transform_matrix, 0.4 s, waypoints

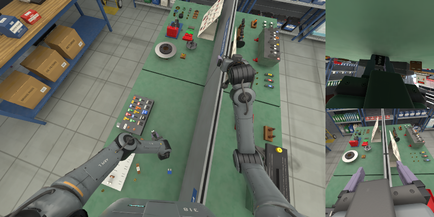R 684 -314 511, 85 -19 -49, -16 -98 9, 94. L 352 78 18, 67 38 -64, -50 87 0, 27. Base. Camera 216 3 974, 36 2 -93, 6 -100 0
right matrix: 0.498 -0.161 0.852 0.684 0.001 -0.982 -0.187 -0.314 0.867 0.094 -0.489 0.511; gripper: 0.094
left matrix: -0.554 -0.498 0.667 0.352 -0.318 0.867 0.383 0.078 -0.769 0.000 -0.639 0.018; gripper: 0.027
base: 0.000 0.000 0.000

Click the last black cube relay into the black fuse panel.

left matrix: -0.527 -0.534 0.661 0.360 -0.397 0.843 0.364 0.081 -0.752 -0.070 -0.656 0.083; gripper: 0.000
